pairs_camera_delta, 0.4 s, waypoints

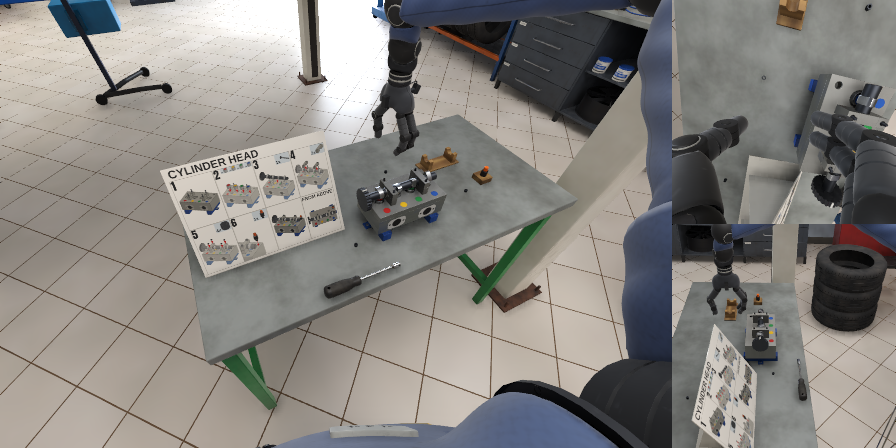R 168 -256 921, 1 66 75, 55 62 -56, 82, tips 0 -60 177, 15 43 174, -15 46 176. Base. Head -12 49. Camera 1539, 0 -65 -76

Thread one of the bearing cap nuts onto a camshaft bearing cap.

position x=+6 y=-7 z=+72 rotation rx=+0.6 ry=-0.2 rz=-0.4 grip=-33 thumb thumb_x=+0 thumb_y=+18 thumb_z=-8 index index_x=+0 index_y=-18 index_z=-13 middle middle_x=+0 middle_y=-19 middle_z=-16 | base forward=+0 left=+0 turn_left=-0.1
